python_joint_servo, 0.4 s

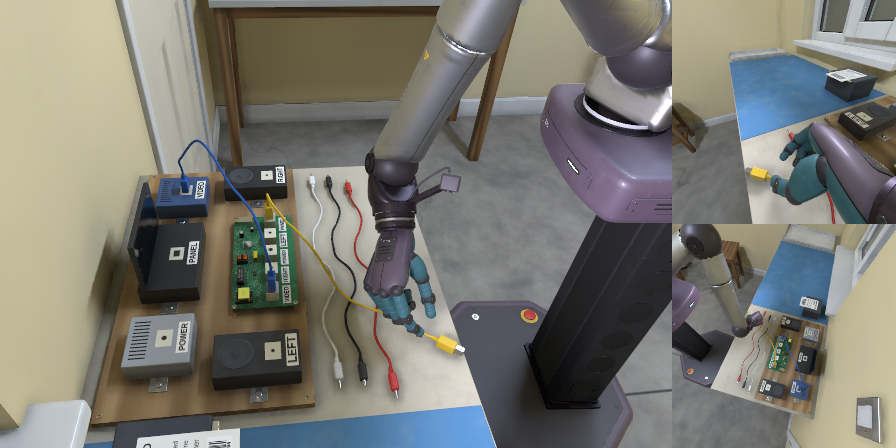R joints -26 61 -19 110 -82 -65 66, 378 234 46, -48 35 -80, 58 81 0, 13, tips 15 27 124, 16 66 125, 6 43 74, -10 41 66, -22 39 59. Torso joints 710. Base. Camera 545 690 656, -5 -74 -68, -100 4 3
arm.servo_j([-0.461, 1.067, -0.328, 1.925, -1.438, -1.129, 1.152])
arm.gripper.move(0.013)
arm.move_thumb(0.015, 0.027, 0.124)
arm.move_index(0.016, 0.066, 0.125)
arm.move_middle(0.006, 0.043, 0.074)
arm.move_ring(-0.010, 0.041, 0.066)
arm.move_little(-0.022, 0.039, 0.059)
torso.move(0.710)
base.move(0.000, 0.000, 0.000)

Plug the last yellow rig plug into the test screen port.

arm.servo_j([-0.499, 1.125, -0.293, 1.953, -1.369, -1.115, 1.059])
arm.gripper.move(0.012)
arm.move_thumb(0.015, 0.028, 0.124)
arm.move_index(0.015, 0.066, 0.125)
arm.move_little(-0.021, 0.039, 0.059)
